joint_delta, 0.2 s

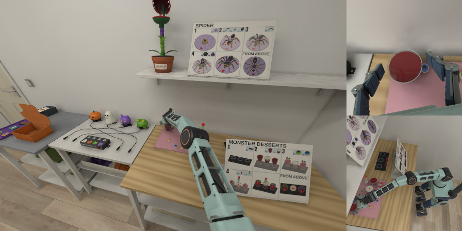R joints -12 76 24 37 -52 28 -143, 882 266 83, 71 12 -70, 17 -99 -1, 100. Torso joints 357. Base. Head 5 31. Camera 10 143 697, 85 7 -52, 9 -100 0

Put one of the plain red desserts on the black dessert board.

R500501500499500500499468 B500500500 E500499
